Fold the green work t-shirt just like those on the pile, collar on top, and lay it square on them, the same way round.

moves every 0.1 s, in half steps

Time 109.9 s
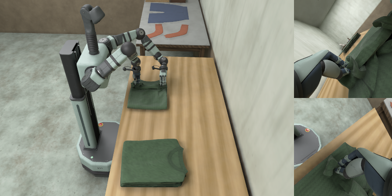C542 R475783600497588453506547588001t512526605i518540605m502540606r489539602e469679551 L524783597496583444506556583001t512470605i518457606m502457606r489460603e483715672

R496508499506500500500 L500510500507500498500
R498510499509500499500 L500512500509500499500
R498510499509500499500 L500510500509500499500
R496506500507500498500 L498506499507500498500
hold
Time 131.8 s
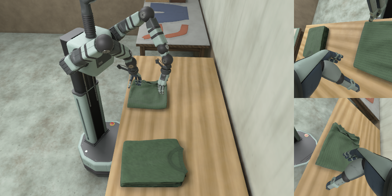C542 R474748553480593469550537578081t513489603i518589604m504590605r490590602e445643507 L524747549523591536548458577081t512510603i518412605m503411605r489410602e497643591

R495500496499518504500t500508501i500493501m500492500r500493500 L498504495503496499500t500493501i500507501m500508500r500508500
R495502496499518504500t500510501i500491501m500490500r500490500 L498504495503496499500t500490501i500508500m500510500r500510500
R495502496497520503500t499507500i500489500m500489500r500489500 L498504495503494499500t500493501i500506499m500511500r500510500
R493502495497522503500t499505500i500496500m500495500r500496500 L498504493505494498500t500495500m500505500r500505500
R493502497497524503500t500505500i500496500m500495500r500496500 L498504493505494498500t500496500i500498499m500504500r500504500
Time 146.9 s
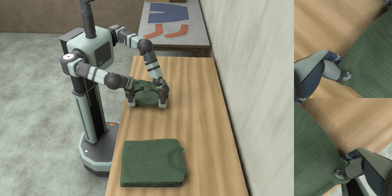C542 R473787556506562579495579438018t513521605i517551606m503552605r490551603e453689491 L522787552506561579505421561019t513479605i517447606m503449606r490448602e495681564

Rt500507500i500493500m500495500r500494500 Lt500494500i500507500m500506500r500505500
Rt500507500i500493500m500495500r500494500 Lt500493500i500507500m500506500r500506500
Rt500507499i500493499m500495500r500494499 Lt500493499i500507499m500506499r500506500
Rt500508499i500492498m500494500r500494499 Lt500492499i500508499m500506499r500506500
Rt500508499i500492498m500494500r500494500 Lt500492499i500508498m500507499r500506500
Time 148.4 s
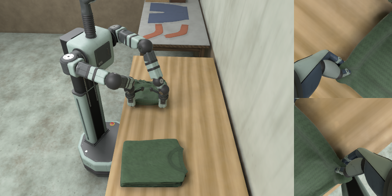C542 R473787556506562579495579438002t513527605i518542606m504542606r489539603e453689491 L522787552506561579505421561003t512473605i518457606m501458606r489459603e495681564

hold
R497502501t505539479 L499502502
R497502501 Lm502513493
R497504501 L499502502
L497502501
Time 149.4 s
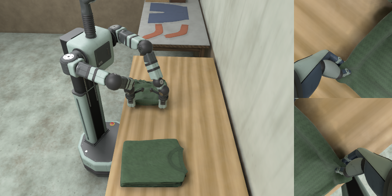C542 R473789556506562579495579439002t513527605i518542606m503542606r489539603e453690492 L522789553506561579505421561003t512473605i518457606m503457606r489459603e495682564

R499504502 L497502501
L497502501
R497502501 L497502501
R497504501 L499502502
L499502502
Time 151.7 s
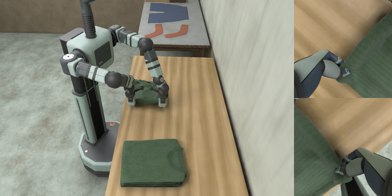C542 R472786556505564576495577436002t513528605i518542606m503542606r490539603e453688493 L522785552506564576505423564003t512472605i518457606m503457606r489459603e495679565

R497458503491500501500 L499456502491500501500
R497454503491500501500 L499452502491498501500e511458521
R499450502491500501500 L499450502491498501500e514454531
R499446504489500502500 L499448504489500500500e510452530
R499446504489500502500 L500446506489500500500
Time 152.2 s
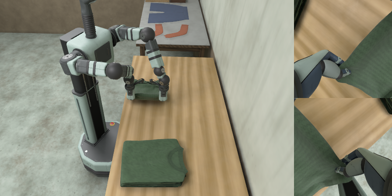C542 R472773557505571570494570429002t513528605i518543606m503542606r490539603e455676496 L522773553505571570505430571003t512472605i518457606m503457607r489459603e498666571

R498446506489500500500 L497446507490500503500
R496448509491500501500e498462516 L497446507490500503500
R498448510491500501500e498464521 L499446508489500500500
R498450510491500501500e498464523 L500450511489500500500
R499450513489500500500e498462523 L500452511491500501500
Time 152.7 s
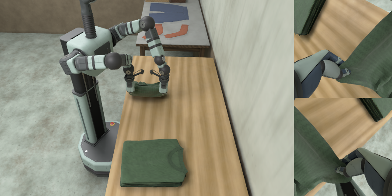C542 R472760558505577564494564423002t513528605i518543606m503542606r489539603e454665502 L522760555505577563506436577003t512472605i518457606m503457607r489459603e498652580

R499456513491500501500 L498456510493500502500
R500460511493500502500 L498458510493500502500
R499466508493500502500 L498466510494500500500
R497472507 L497472507494500500500
R496484505 L499484504
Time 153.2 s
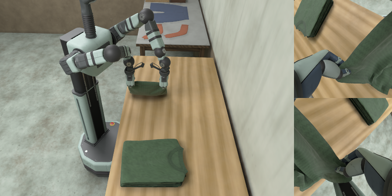C542 R473751561504581559494559420002t513528605i518543606m503542606r489539603e453658507 L522751557504581559506441581003t512472605i518457606m503457607r489459603e497644588

R497494501498500499500 L497494501
hold
hold
hold
hold
hold
hold
hold
L498498499
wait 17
R496498500 L497496501
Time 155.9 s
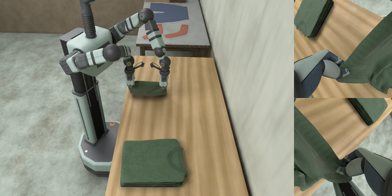C542 R473751561504581558494558419002t513528605i518543606m503542606r489539603e453657508 L522751557504581559506441581003t512472605i518457606m503457607r489459603e497644588

R497490501 L497488501498500499500
R497480503497500501500 L497478503496500499500
R499472504496500500500 L497472503496500500500
R498468506494500500500 L499468504496500500500
R499464504492500499500 L499464504494500500500
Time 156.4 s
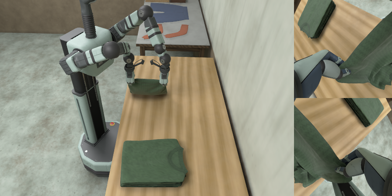C542 R473746561504583556494556417002t513528605i518543606m503542606r489539603e452653510 L522746558504583556506444582003t512472605i518457606m503457607r489459603e495640592

R496462505493500502500 L499460504491500501500
R497458503493500502500 L497458503491500501500
R499454504491500501500 L499454504491500501500
R499452502489500500500 L499452502491500501500
R497450503489500500500 L497450503491500501500
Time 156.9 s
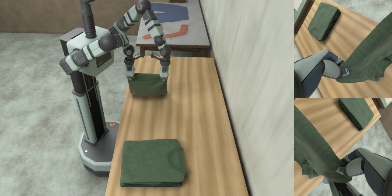C542 R473735562503587549493549413002t513528605i518543606m503542606r489539603e448645515 L523735558503587549506450587003t512472605i518457606m503457607r489459603e493634600

R497448503491500501500 L497446503491500501500
R497446501489500500500 L497444501489500500500
R498444499489500502500e467454536 L498442499489500500500
R499442497489498502500e461450541 L500440500487498501500
R500438494487498501500e451450543 L501436498487498501500
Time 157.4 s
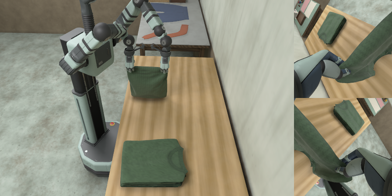C542 R473722562502591541493541409002t513528605i518543606m503542606r489539603e440634523 L523722558503591542507458591003t512472605i518456606m503457607r489459603e488628610

R500434489485496501500e449454543 L502434494487496501500
R502434484485494501500e453462540 L504434491487494501500
R504436478487494501500 L504436489485494501500
R506446474487492501500 L504446489487494499500
R504452472487492499500 L507452488487490499500
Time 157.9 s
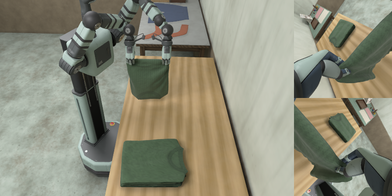C542 R475706558500595530497530405002t513528605i518543606m503543606r489539603e428624533 L524706556501596530503470595003t512472605i518456606m503457607r489459603e485625619

R507460466485488499500 L508458486487488501500
R508464458485484499500 L508464484485484501500
R511468449485480499500 L508468484485480499500
R513470443487478499500 L509470482488478498500
R515472437488476498500 L508472479488474498500
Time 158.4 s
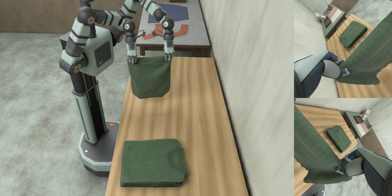C542 R478696547498598517511518402002t513528605i518543606m503543606r489539603e421621536 L527697552498598518489482598003t512472605i518456606m503457607r489459603e484625623

R515476433486472497500e487492473 L508474479488472498500
R516478431486470497500 L505478481488472498500
R515482433489472496500 L503482482489472496500
R516486436489472496500 L498486484489472496500t506462480
R513490439489472496500 L495488485489472496500
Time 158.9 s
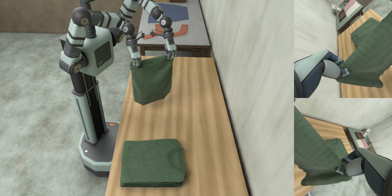C542 R483691529497600506536507407002t513528605i518543606m503543606r490539603e416618528 L530691547497600507464493593003t512472605i518456606m503457607r489459603e482623625

R511492444491474495500e490498453 L491490486490472494500
R512494447491474495500e494504442 L491492486491472495500
R511494449491474495500e493504446 L489494485491474495500
R511496449491474495500 L488496487493474495500
R512494453493474495500 L485494488493474495500
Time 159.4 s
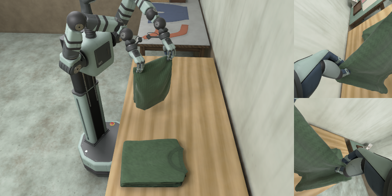C542 R488690513502600497560497420002t513529605i518543606m503543606r490539603e413618515 L528690543502600498440503580003t511472605i518456606m503456607r489458603e478621623

R511496455494476493500e488510448 L483496489494476493500r502507496
R512496457494476493500e488512446 L483496489494476493500
R511496459495478496500e488512453 L483496489495478496500
R510496463495478496500 L485496490495478496500r501505497e488494480
R510498468496480494500 L485498490497480497500e496498481
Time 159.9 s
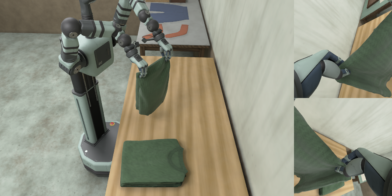C542 R492689502507600493575491435002t514529605i518543606m503542606r490539603e410621503 L525689539507600494425510565003t511472605i518456606m503457607r490459603e473619619

R509498471496482494500 L486498492498482495500e498500482
R509498476498484495500 L485498494498484495500e498500482
R506498479497486497500 L487498495497484497500e498498482
R505498482497488497500 L489498496497486497500e500500483
R503498493499492497500 L493500497e500500489
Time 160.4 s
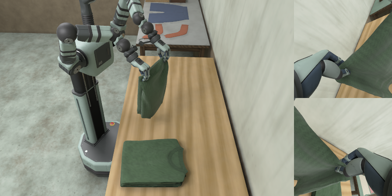C542 R495689495512599492583486446002t514529605i518543606m503542606r490539603e406623495 L522689537512599493416514553003t511472605i518456606m503457607r490459602e472618615

L496500500
hold
hold
hold
hold
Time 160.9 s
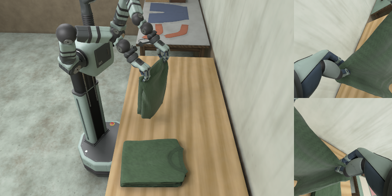C542 R496689495512599492584486447002t514529605i519543606m503542606r490539603e406623494 L522689537512599493416514552003t511472605i518456606m503457607r490459602e472618615

hold
hold
R497498503
hold
hold
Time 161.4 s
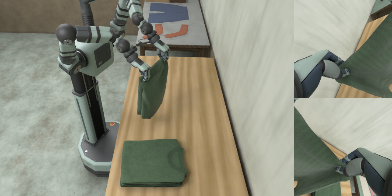C542 R495689495512599492584486447002t514529605i519543606m503542606r490539603e406623494 L522689537512599493416514552003t511472605i518456606m503457607r490459602e472618615

hold
R497498501
hold
hold
hold
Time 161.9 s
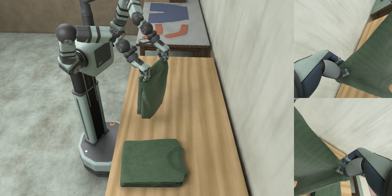C542 R495689495512599492584486447002t514529605i519543606m503542606r490539603e406623494 L522689537512599493416514552003t511472605i518456606m503457607r490459602e472618615

hold
hold
B501496502
B502491505
L496498499 B503484509
B504478512
